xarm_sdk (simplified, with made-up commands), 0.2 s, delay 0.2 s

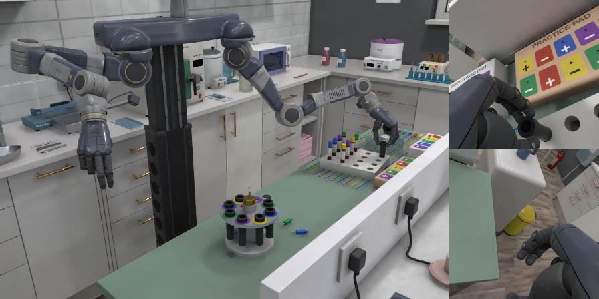R 379 -439 246, 0 0 -100, 92 -39 0, 45, tips 15 17 124, 24 77 125, 7 77 126, -10 40 66, -21 39 60. L 455 640 94, 0 0 -100, -91 -42 0, 22, tips 15 -26 125, 24 -63 126, 6 -64 126, -10 -40 66, -21 -39 60. Base. Camera 1278 -729 677, -75 54 -38, 59 80 -2
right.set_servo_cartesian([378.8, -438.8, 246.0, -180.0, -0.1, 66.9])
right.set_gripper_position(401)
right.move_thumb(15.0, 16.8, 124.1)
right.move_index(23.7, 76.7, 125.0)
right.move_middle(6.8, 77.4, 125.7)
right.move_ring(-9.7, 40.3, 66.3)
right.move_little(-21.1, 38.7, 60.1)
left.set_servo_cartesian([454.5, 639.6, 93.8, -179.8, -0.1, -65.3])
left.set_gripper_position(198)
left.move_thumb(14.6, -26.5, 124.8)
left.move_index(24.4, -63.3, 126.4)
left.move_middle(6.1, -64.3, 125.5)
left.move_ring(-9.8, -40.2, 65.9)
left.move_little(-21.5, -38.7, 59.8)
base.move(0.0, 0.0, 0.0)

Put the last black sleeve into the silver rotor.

right.set_servo_cartesian([378.9, -438.6, 246.0, -180.0, -0.1, 66.9])
right.set_gripper_position(405)
right.move_thumb(15.2, 16.7, 124.1)
right.move_middle(6.8, 77.3, 125.7)
right.move_ring(-9.7, 40.4, 66.3)
right.move_little(-20.8, 38.6, 60.1)
left.set_servo_cartesian([454.7, 637.5, 124.2, -179.8, -0.1, -65.3])
left.set_gripper_position(47)
left.move_thumb(15.6, -38.9, 122.0)
left.move_index(22.7, -55.8, 124.7)
left.move_middle(6.1, -60.6, 124.8)
left.move_ring(-9.8, -40.2, 62.9)
left.move_little(-20.5, -38.7, 56.8)
base.move(-0.1, -0.1, 0.0)
